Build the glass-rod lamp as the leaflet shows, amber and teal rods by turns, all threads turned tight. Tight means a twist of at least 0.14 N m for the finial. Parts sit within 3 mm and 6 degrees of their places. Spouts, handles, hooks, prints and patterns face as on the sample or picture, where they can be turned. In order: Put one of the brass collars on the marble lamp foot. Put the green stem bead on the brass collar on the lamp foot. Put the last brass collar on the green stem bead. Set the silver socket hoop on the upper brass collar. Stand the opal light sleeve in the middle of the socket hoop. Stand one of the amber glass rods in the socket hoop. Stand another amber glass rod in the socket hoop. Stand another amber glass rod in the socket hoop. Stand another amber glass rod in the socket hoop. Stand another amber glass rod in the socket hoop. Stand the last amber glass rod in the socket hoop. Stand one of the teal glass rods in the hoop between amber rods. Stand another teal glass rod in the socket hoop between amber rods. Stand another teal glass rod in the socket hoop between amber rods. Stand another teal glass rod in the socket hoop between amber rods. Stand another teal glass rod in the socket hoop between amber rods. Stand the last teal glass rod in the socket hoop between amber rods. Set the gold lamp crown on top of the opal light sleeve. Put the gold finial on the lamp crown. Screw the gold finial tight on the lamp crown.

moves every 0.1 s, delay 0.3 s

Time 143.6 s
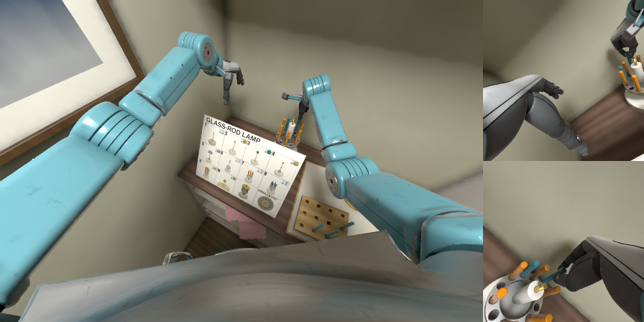C555 R563616389501600502545498589000t516538623i516559625m506545563e565586296 L490586387510599512454515413096t515512623i521394624m504394625e443552297

R500506497502500501500
R500506498
R500506500
R499506500
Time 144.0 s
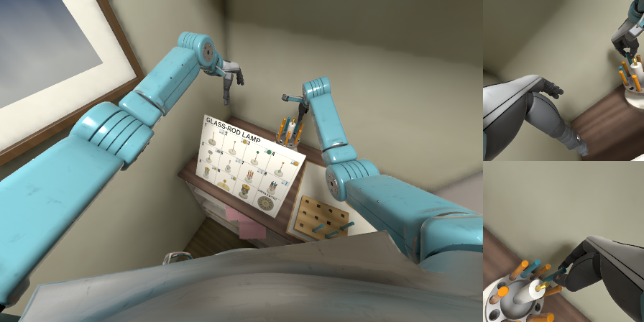C555 R563618388500600504545496589000t516538623i516559625m506545563e565588294 L490586387510599512454515413096t515512623i521394624m504394625e443552297

R499506500
R500506500
R500506500
R500505500
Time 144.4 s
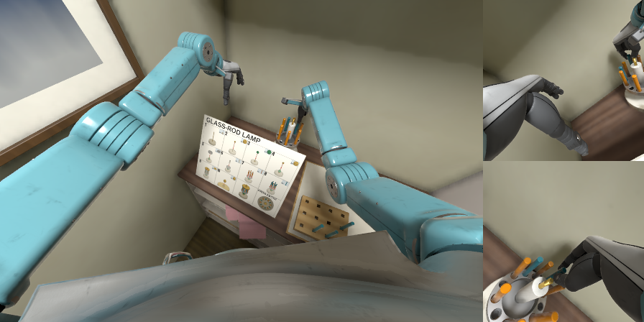C555 R563620388500600504545496589000t516538623i516559625m506545563e565589294 L490586387510599512454515413096t515512623i521394624m504394625e443552297

R500505500
R500506500
R500505500500501500500t501507498i501493498
R500502500500502500500t500501500i500499500
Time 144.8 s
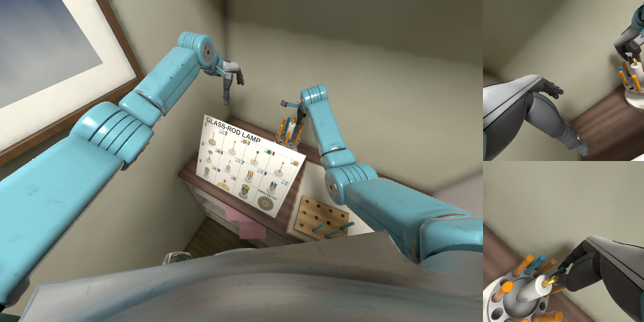C555 R563623388500600505545496589000t516538623i516559625m506545563e565589293 L490586387510599512454515413096t515512623i521394624m504394625e443552297

R500500500500502500500t500499500i500501500e503498501
Rt500499500i500501500
Rt500499500i500501500
hold
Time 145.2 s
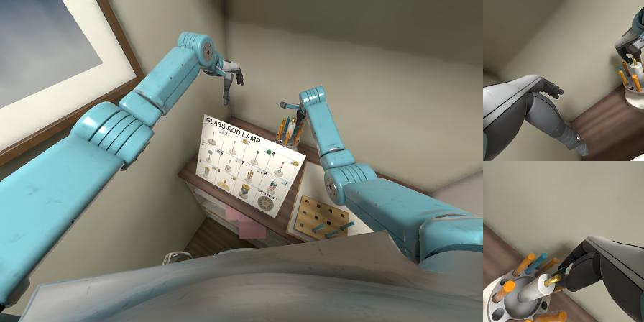C555 R563624388500600504547496588002t515536624i516560625m506545563e565589293 L490586387510599512454515413096t515512623i521394624m504394625e443552297

hold
R500499500t501498500i500502500
hold
Rt500497500m500500501
Rt500497500m500498504
Rt499497500m500497506
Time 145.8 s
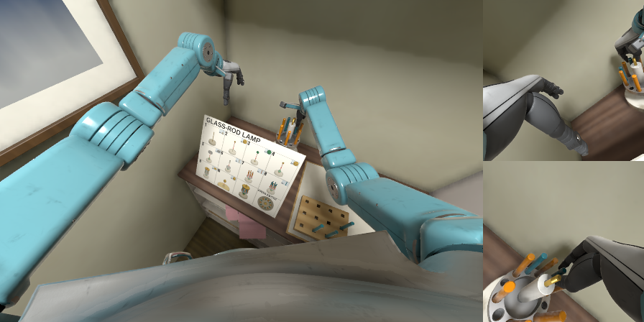C555 R563624388500600504547496588005t516534624i516563625m506545563e565589293 L490586387510599512454515413096t515512623i521394624m504394625e443552297

Rm500500505
Rt500498500m500500504
R500498500
R500491500i499501500m500500502
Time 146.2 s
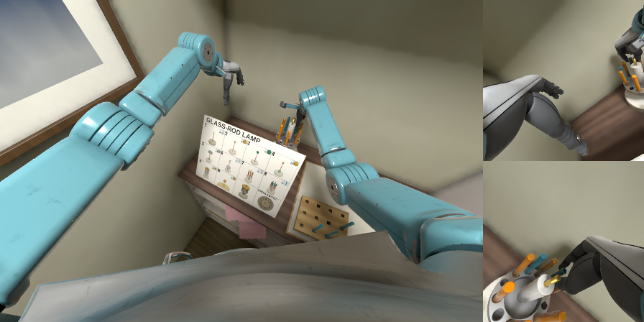C555 R563624388500600504547496588008t515531624i516564625m506543568e565589293 L490586387510599512454515413096t515512623i521394624m504394625e443552297

R500484499m500500502
R502482493500498500500m500500502
R504484485500495500500m500500503
R508487470499490500500t500504499i501495499
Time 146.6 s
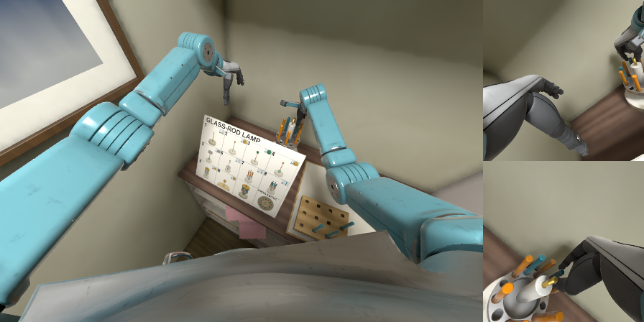C555 R563620388500600505547496588009t515530624i515564625m507543571e566588294 L490586387510599512454515413096t515512623i521394624m504394625e443552297

R511489457499485500500t500501500i500499500
R513492450499482500500t500504499i501495499
R513495448498481500500t500509498i501491497m500500497
R513498447498482500500t500498501i500501501m500501501
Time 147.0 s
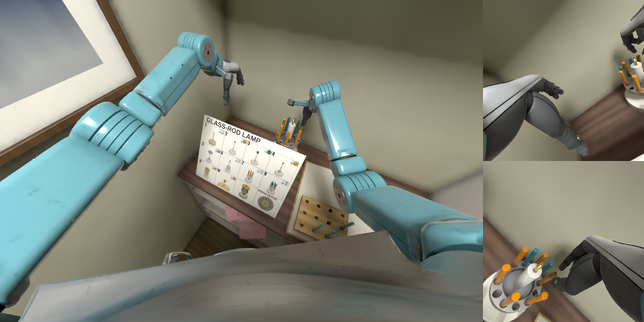C555 R566614376500600504534496594006t515532624i516562625m507543574e573594285 L490586387510599512454515413096t515512623i521394624m504394625e443552297

R513500447498482500500
R514502447498482500500i499506502
R515505447498482500500
R514509448498483500500
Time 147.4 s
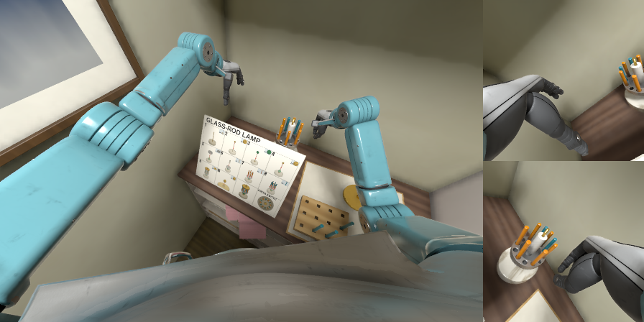C555 R571613353499600503508497600005t515532624i516561625m507544574e587600267 L490586387510599512454515413096t515512623i521394624m504394625e443552297

R512512449499484500500
R509516449499486500500
R506519449499489500500
R502521450499492500500
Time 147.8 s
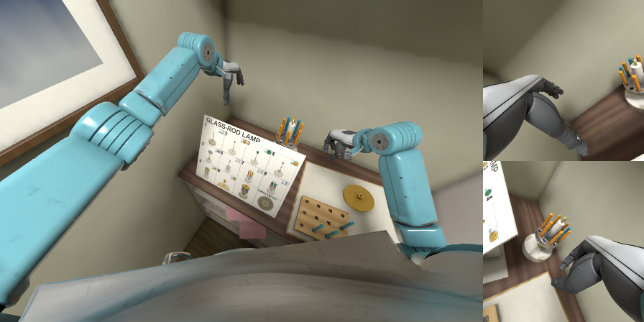C555 R577616331499600501482499598009t515530624i515563626m507544575e598600244 L490586387510599512454515413096t515512623i521394624m504394625e443552297

R498522451499494499500
R493522451499496499500
R491522452499497500500e478488445
R489523453
